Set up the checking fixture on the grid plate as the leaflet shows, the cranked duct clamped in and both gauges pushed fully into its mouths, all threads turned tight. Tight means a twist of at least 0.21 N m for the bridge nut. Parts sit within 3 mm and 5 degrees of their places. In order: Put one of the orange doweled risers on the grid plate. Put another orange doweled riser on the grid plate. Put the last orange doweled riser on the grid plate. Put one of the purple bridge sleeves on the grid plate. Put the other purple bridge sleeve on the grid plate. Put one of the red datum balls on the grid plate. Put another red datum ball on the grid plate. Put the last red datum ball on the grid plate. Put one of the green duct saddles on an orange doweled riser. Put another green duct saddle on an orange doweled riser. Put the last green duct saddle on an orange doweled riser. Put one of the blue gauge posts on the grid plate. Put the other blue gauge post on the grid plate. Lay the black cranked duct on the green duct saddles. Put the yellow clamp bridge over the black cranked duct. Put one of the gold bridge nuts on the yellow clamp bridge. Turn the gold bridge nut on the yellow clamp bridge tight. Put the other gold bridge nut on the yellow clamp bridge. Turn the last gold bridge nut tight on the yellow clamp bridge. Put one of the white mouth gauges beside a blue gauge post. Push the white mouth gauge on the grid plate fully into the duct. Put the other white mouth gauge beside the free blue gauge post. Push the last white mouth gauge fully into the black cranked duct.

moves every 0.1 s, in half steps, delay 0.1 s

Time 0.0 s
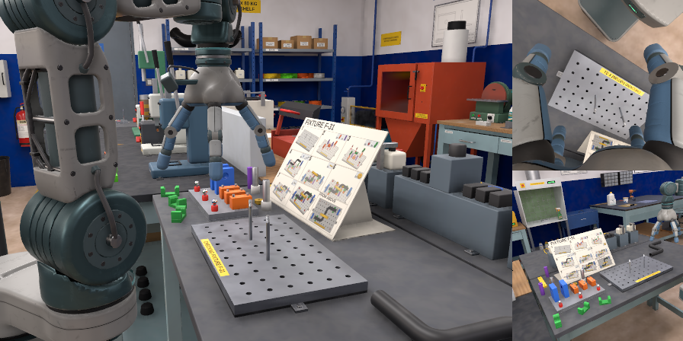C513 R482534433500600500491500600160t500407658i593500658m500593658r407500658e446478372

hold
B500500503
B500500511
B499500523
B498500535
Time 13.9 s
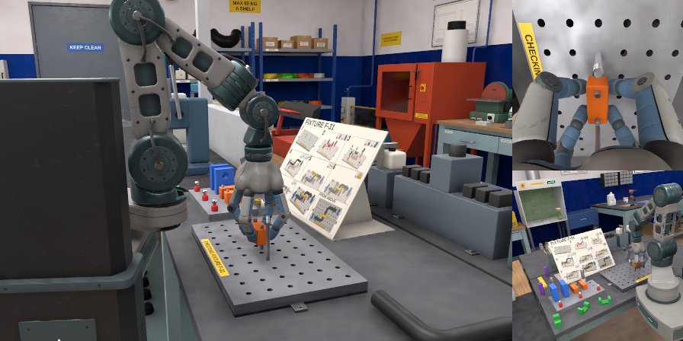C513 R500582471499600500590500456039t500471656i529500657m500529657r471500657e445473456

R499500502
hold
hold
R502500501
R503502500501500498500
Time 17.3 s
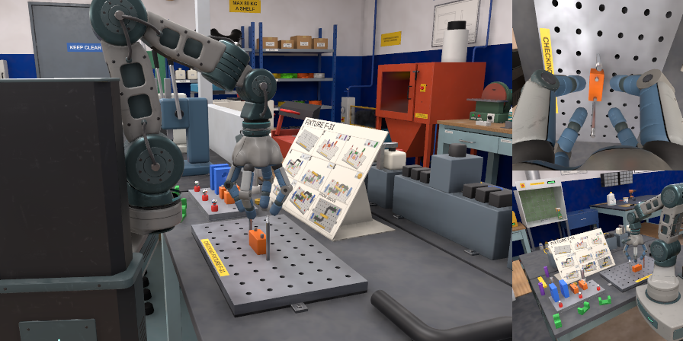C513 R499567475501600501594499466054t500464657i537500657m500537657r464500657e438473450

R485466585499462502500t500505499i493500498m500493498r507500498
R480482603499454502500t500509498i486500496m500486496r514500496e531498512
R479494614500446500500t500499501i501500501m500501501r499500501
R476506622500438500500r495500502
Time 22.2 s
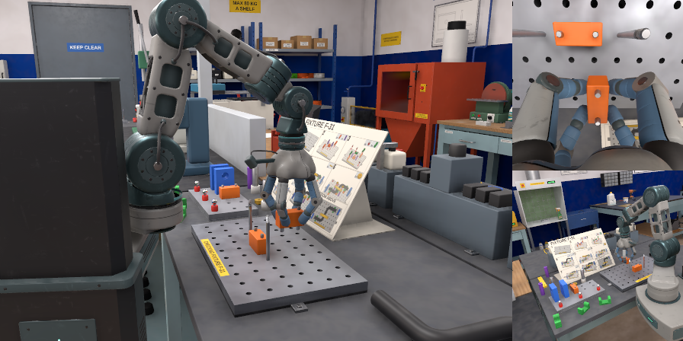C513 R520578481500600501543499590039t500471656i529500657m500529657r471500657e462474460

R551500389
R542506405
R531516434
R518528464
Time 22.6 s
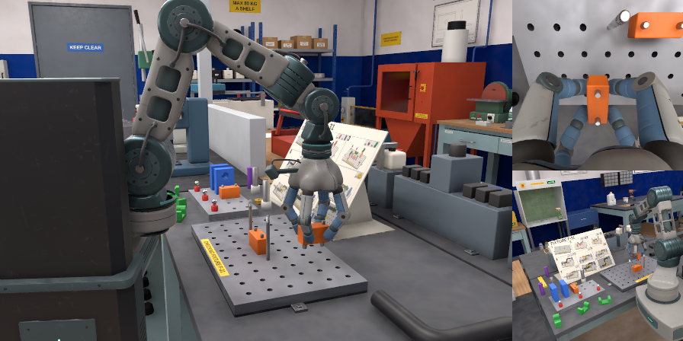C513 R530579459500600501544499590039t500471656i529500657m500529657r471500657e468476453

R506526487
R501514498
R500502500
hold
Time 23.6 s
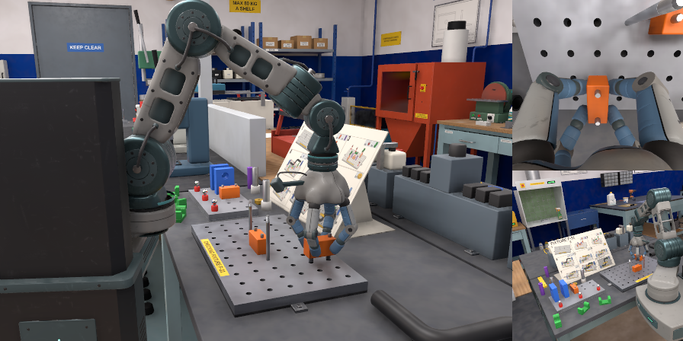C513 R532584456500600500544500590039t500471656i529500657m500529657r471500657e472478452

R500510500
R500510500
R500512500
R500508500
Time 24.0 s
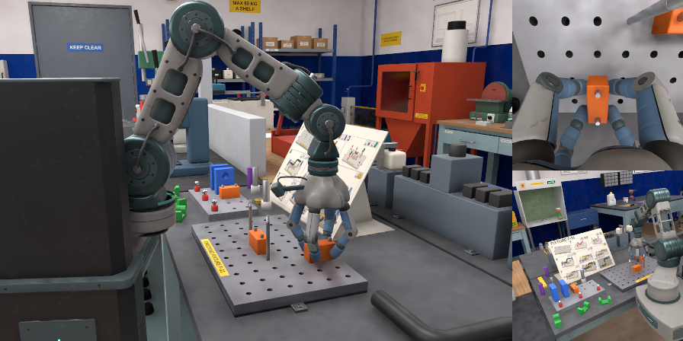C513 R532586456500600500544500590039t500471656i529500657m500529657r471500657e473479452

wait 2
Rt500509496i484500493m501484493r516500493
R500500500t500503499i494500498m500494498r506500498
Rt500499500i501500500m500501500r499500500
Rt500497500i503500500m500503500r497500500
Rt500495500i505500500m500505500r495500500
Rt500490500i510500500m500510500r489500500
Rt500489500i511500500m500511500r489500500
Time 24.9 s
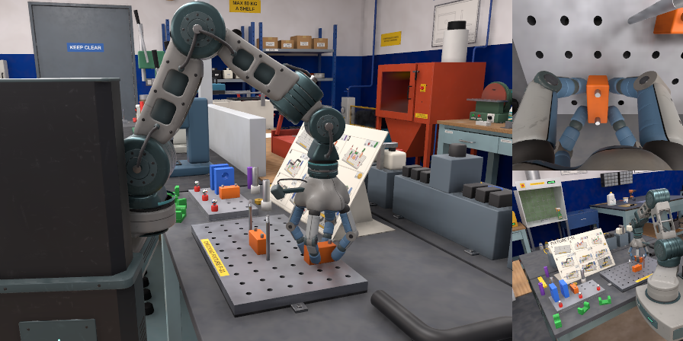C513 R532587456500600500544500590045t500468657i533500657m500532657r468500657e474479452

Rt500494500i507500500m500507500r493500500
Ri502500500r498500500
hold
Rt500501501m500499501
Rt500500501
R499496502
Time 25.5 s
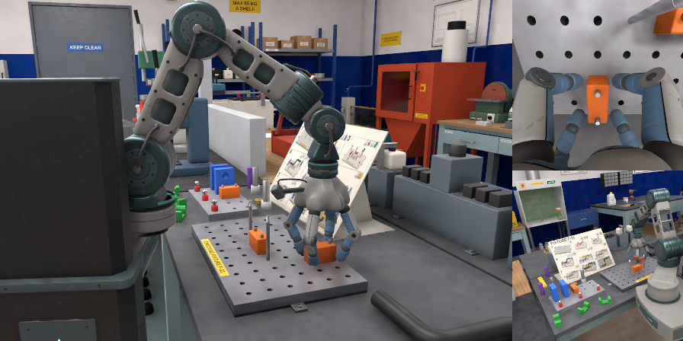C513 R532587456500600500544500590063t500459657i541500657m500541657r459500657e474479452

R500474500
R499452502t500504500i496500501m500496500r504500501
R497444505t500504499i495500499m500493498r505500499
R493448517t500504500i497500501m500497500r504500501
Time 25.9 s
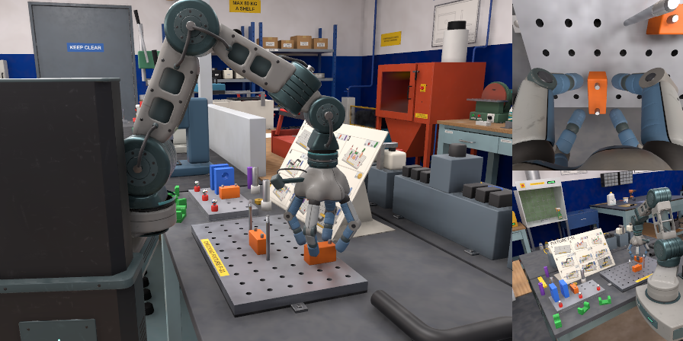C513 R532580456500600500544500590060t500460658i540500657m500539658r460500657e471478452

R483464542t500506499i493500498m500491498r508500498
R469478569t500499500i501500500m500501500r500500501
R458490595t500499500i501500500r499500500
R451496612i502500501m500504501
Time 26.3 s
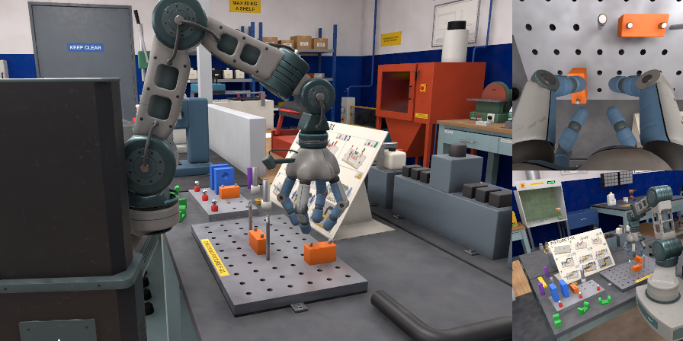C513 R527573466501600500544500590051t500464657i535500657m500534657r465500657e465475455

R447498621e478494531
R444498622e484496530
R442498621500498503500e490498535
R446500623
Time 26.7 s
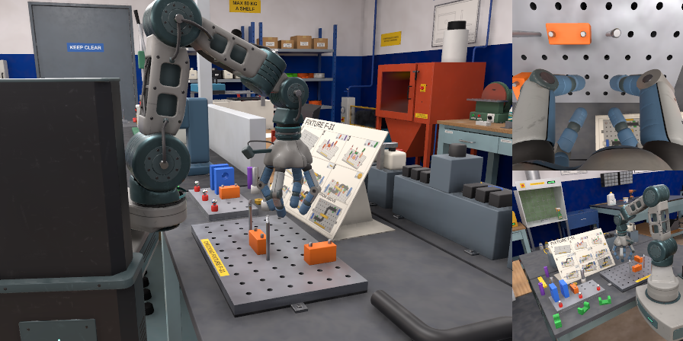C513 R516573491501600500544500590055t500463657i537500657m500537658r463500657e459473462

R446500623
R446498623500498500500
R444498622
R446498623
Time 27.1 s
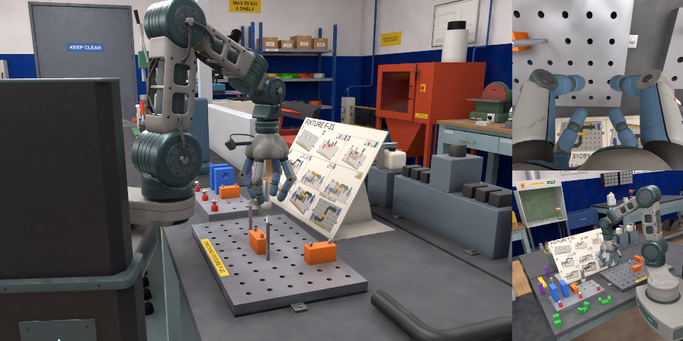C513 R504573517500600499543501590055t500463657i537500657m500537658r463500657e459473471

R446498623502498501500
R446498623
R444498622
R445500620
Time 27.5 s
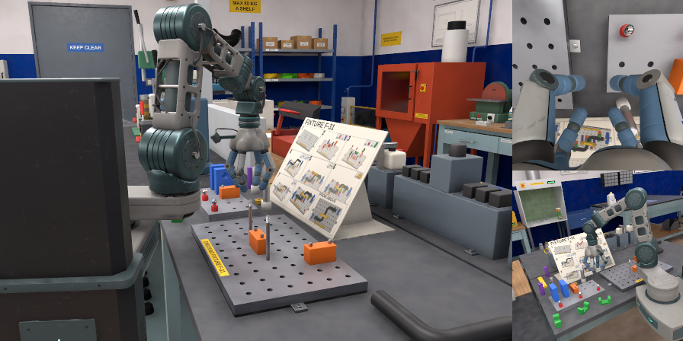C513 R492572543500600499542501591055t500463657i537500657m500537658r463500657e460474486

R448500617e503514580
R450500614503498500500e501516579
R457502597
R464508580
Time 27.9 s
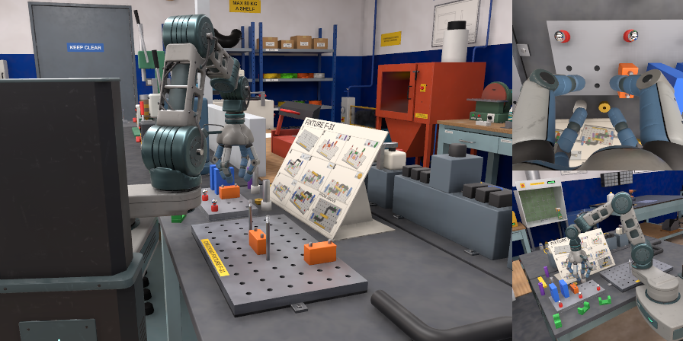C513 R481572568500600500541501591055t500463657i537500657m500537658r463500657e461476504

R476520552
R489524526
R499516509
hold
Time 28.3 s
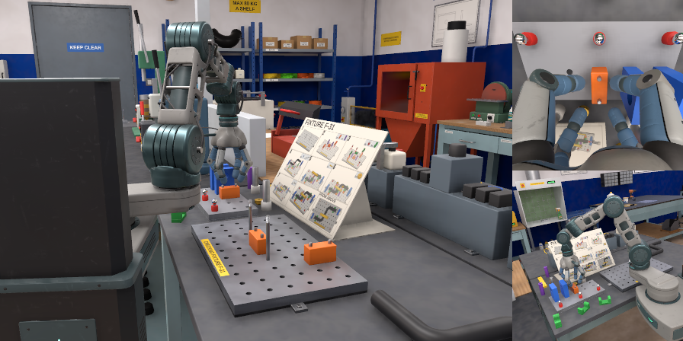C513 R476576577500600500541500591055t500463657i537500657m500537658r463500657e460479515

R500500500
hold
hold
R498524499
R498548499498498499500t500505500i495500500m500495500r505500500
